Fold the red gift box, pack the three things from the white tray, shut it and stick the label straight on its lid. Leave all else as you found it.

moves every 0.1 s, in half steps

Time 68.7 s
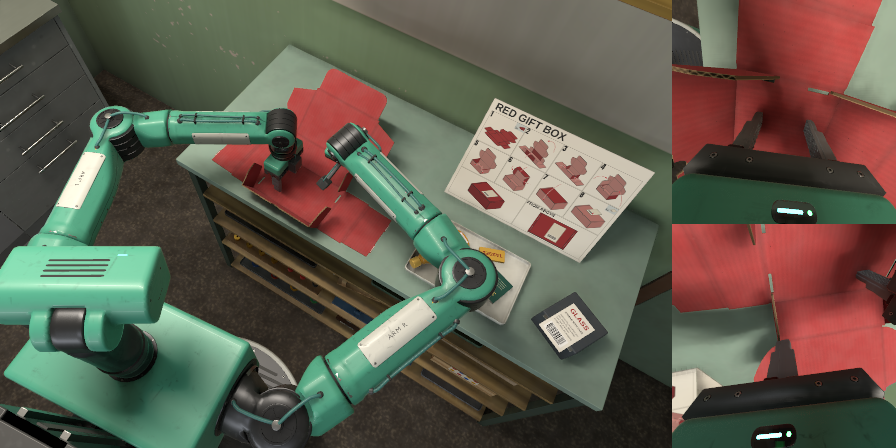C563 R526745415513590541413491548000e572693317 L483765417500600500554500584062e391714413

R475526462510500495500
R480534470502500498500
R489532483
R498528494
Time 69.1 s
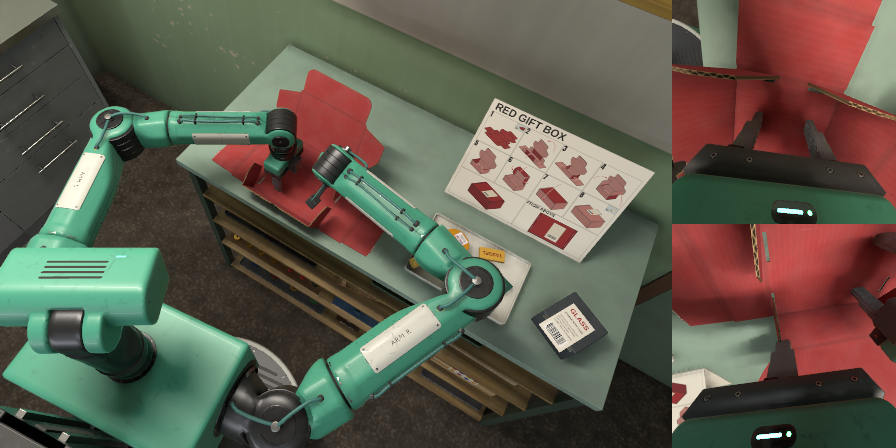C563 R522745409516587547412491547000e574693313 L483765417500600500554500584062e391714413

hold
hold
R490528493
R485530485
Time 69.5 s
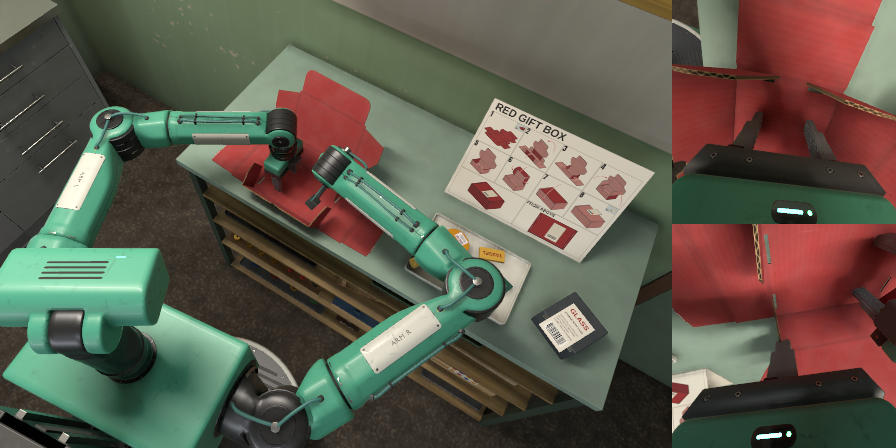C563 R522746408517587547413491548000e574693313 L483765417500600500554500584062e391714413

R481532480e502504498
R481532480e502504498
R481532480
R483528485
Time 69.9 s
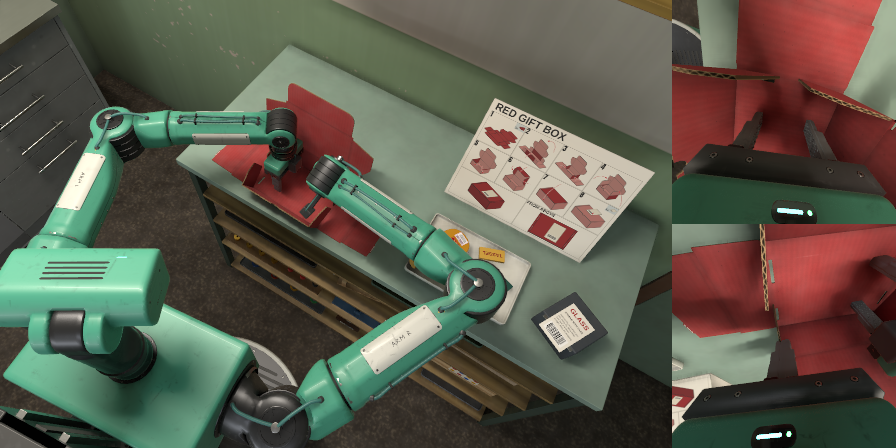C563 R519748403517587547413491548000e574693312 L483765417500600500554500584062e391714413

R487524491
hold
hold
L498492502
